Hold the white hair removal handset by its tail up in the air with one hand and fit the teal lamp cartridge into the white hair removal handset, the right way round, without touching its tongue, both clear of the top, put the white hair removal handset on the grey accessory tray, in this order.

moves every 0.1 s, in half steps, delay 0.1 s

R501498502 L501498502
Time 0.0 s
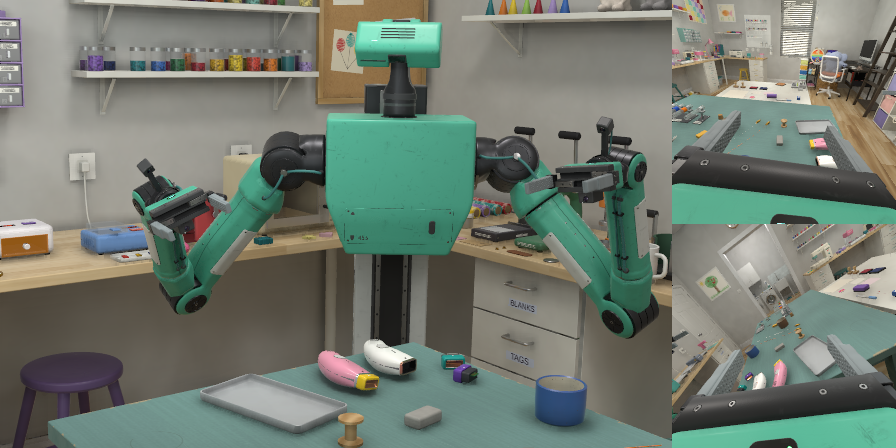C510 R438576680553506416420535452110e413637793 L596556660427510432434513574110e657631738

R501494502 L501494502
R499480503e500482500 L499482503e500482500
R499464503e500464500 L499464503e498466501
R499450503e499454498 L501450504e501454497
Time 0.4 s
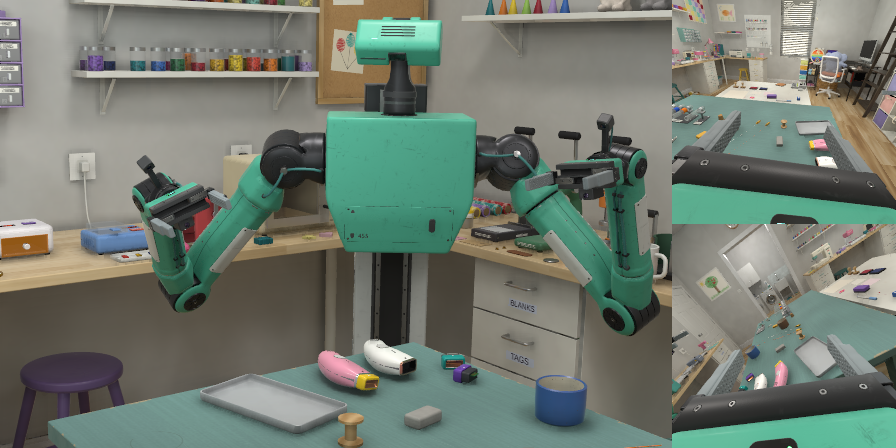C510 R438573680553506416420535452110e413636793 L596553660427510433434513574110e658629737

R501446502e493452493 L502444503e503450491
R501448502e494454495 L501448502e503452493
R501454502e497456499 L500456500e502456499
R499458503e500458500 L499458503e498460501
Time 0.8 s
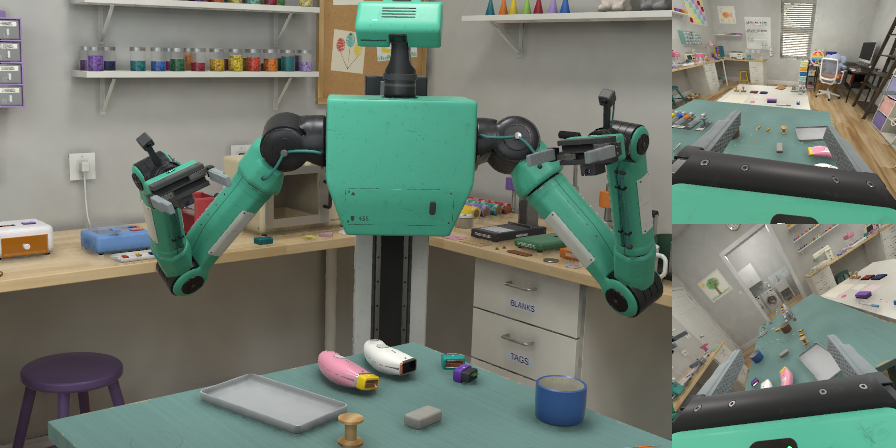C510 R438561680553507416420535452110e412623792 L596541660427510433434513574110e658617736

R499462503e504460502 L501462504e498462504
R499474503e511468505 L499474503e493472512
L501490502
R501498502
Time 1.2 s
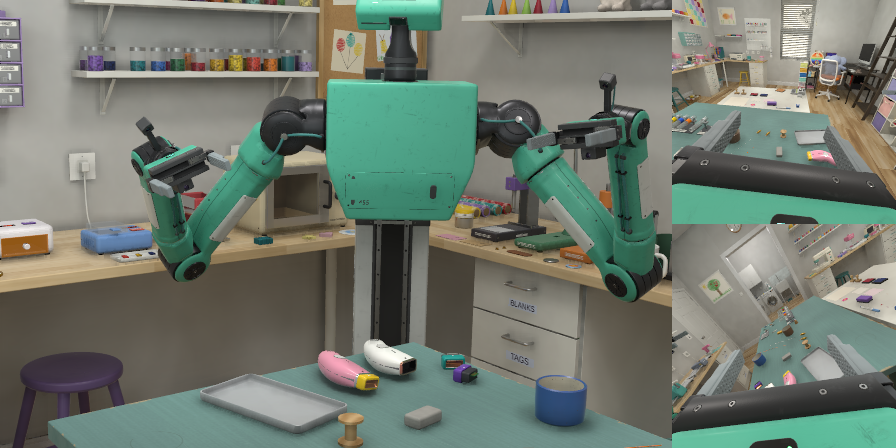C510 R438555680553507416420535452110e414617793 L596536660427510433434513574110e657611738

hold
hold
hold
R519512499503500505460 L491514504502508496460
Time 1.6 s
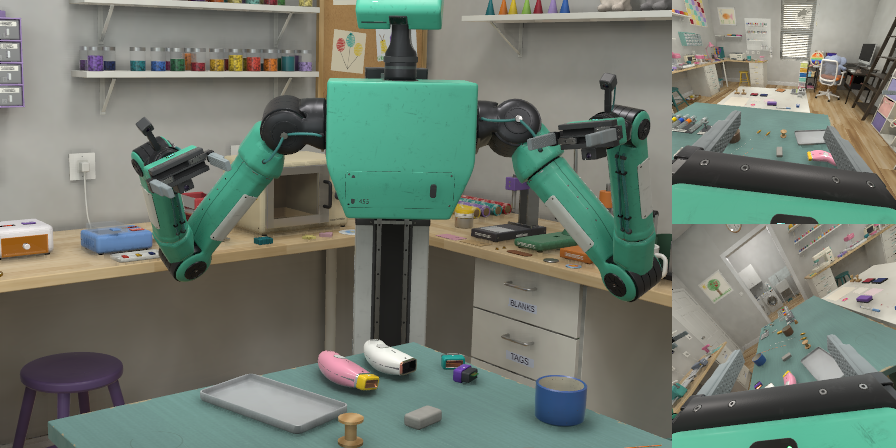C510 R438556680553507416420535452110e413617793 L596536660427510433434513574110e657611738

R538528491510502510500 L479532505505516494460
R553542478516504513500 L470550502508522490464
R562548463517504515500 L463560503510528486500
R566552452519504516500 L459566504511532485500
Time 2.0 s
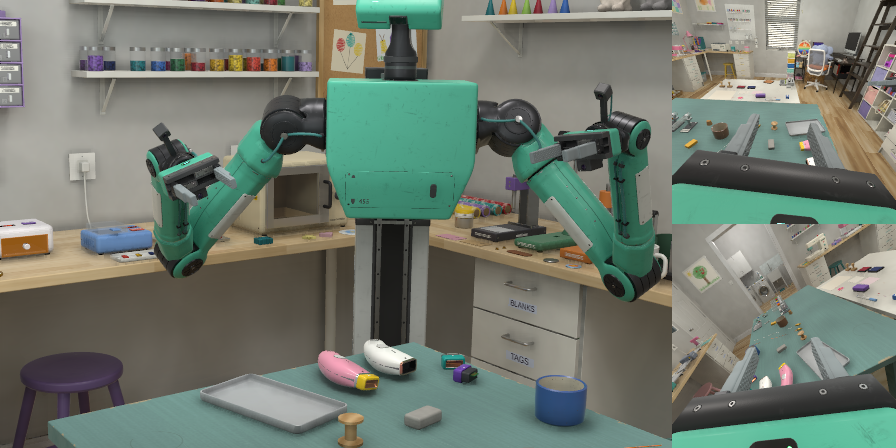C510 R448564675550520416416532457070e409614791 L590546660418519445447513584064e657611739

R566552448520504515500 L459568504510532486500e492502488
R566552445520502515500 L459570504509532484500e489502484
R566552445520502515500 L460570506508534483500e491496480
R570554450521504517500e510506398 L462568504506534481500e491494477
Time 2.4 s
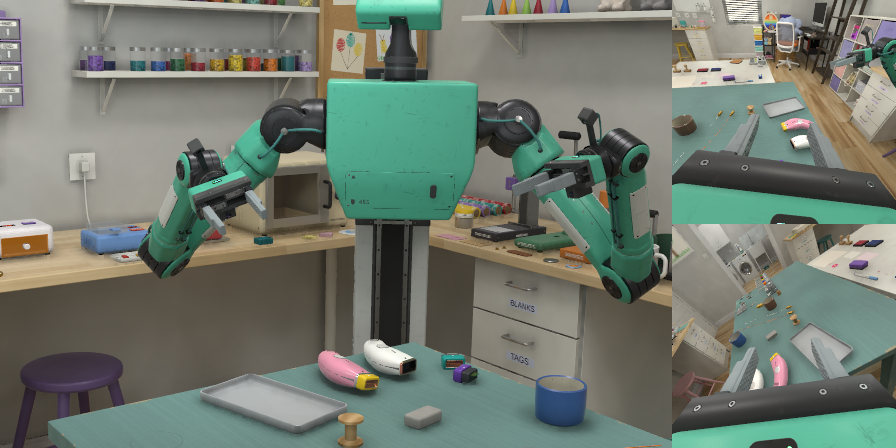C510 R462576662545537419411528464070e404612774 L581562661411532468470512595064e656611736

R573556457521504517500 L463568506505532482500
R575558468522504519500 L463570506504532481500
R577560481524504517500 L465568505504532481500
R578560500524504517500 L465568505504532481500
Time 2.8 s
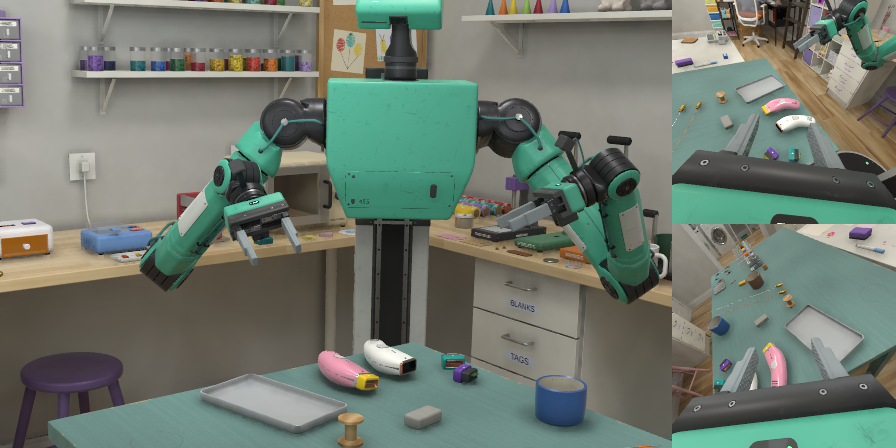C510 R476587655537553424407522470070e409614758 L573575661411544489493511599064e654610732

R576562518525504519500 L465568505501532480500
R573558535524504517500 L465568505499532481500e472498463
R572556548523504516500 L465568502498532479500e467498462
R568554557523504516500e541512465 L465566502496532481500
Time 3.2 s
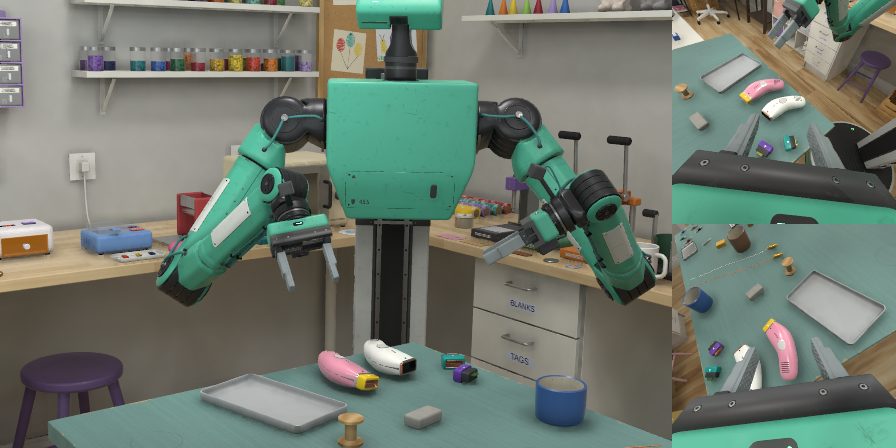C510 R492601659526570434404515477070e420619745 L566591661417556510518509598064e650609725

R566554561523502516500e516490453 L467568501496532481500
R563552564522502514500e501476441 L467568501495532482500
R562552562523504513500e508472434 L467566501495532482500
R561550557523504513500e522476434 L467564501493530483500e483478461
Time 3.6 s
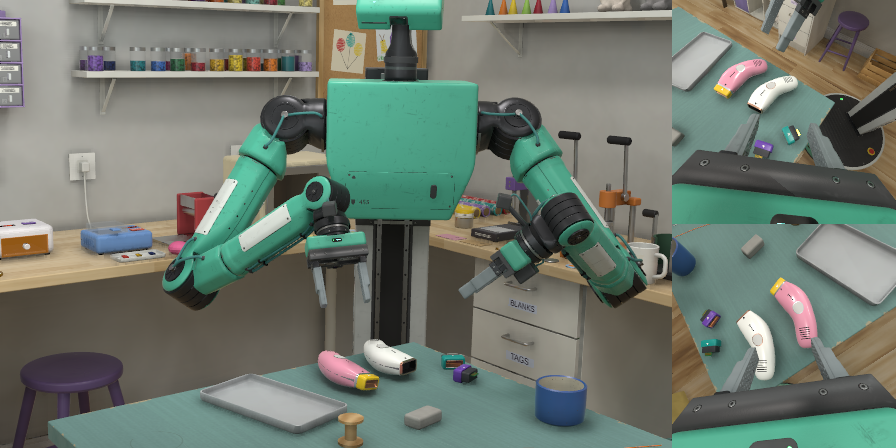C510 R508614674515584447402506482070e426617732 L557607661433568529546507589064e641608716

R558546545521502512500e535480437 L473558499491528484500e491472462
R549538529518502509500e533484446 L480546499494522487500
R536528517515502507500e525484456 L484532501494516492500
R519514506e514488474 L491514501
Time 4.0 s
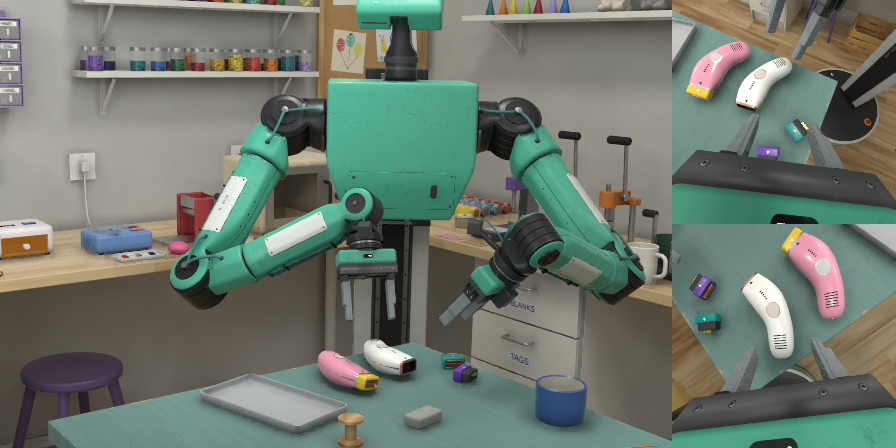C510 R518623680506591458401500485070e433613721 L553618661445575537561506579064e638605710

R505502504e504494492 L497502502
hold
hold
hold
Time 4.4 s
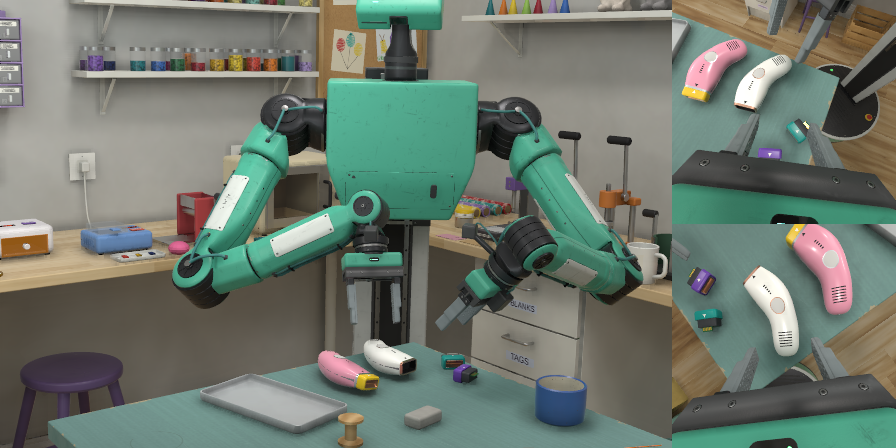C510 R519624681506591459401500485070e433612720 L552619661445575536561507579064e638605710

hold
hold
L499496503
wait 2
L501498502
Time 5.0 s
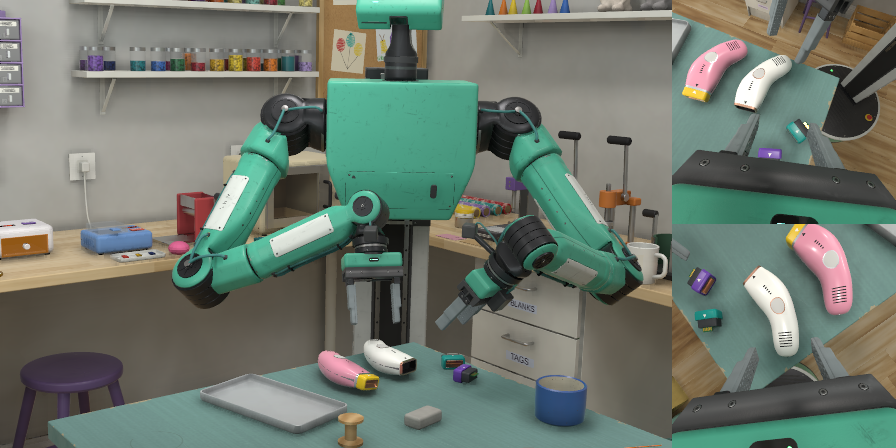C510 R519624680506591459401500485070e433613720 L552618661445575536561507579064e638605710

hold
R499508498e494492495
R500524493e483482490
R500538486e477476487
R499546481501498502500e477474487
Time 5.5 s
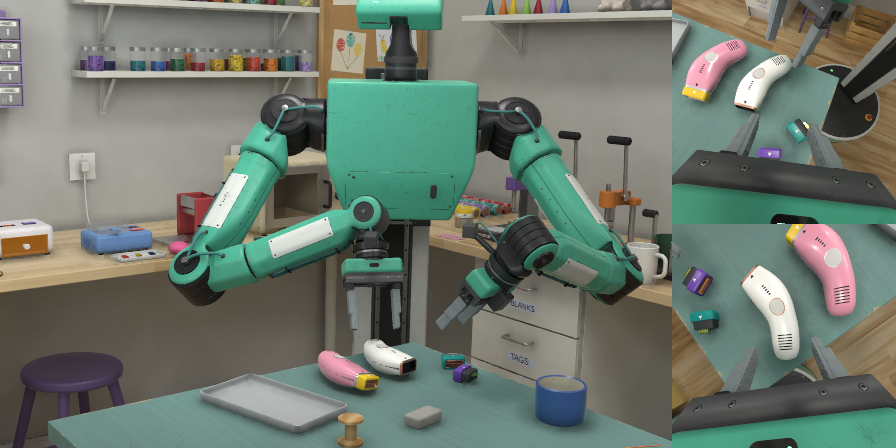C510 R519627679506591459401500485070e431611719 L552618661445575536561507579064e638605710

R500544483e481474484
R500536486e482472481
R500528490e487478485
R502522492e494492495
